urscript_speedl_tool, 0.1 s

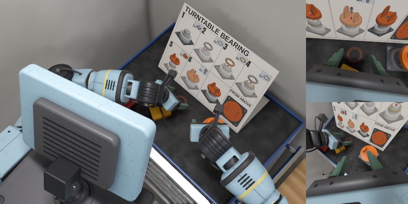R 104 1130 487, -4 77 64, 100 6 -1, 60. L 23 1277 657, 49 82 31, 55 -2 -83, 78. Base. Camera 1332, -5 89 45, 100 6 0

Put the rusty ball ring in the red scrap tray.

speedl(in_tool([0.000, 0.000, 0.000, 0.00, 0.00, 0.00]), a=5) # right
rq_move(117) # right
speedl(in_tool([-0.009, 0.000, 0.019, 0.00, 0.00, 0.03]), a=5) # left
rq_move(74) # left
set_base([0.000, 0.000, 0.00])
